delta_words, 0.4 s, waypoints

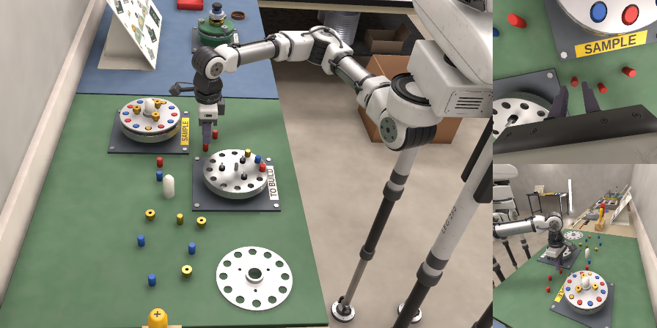R -43 815 1055, 0 100 1, -11 -1 99, 27. Base. Camera 1729, 5 65 76, 100 -8 0

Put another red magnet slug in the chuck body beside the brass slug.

R down 27 B500500500
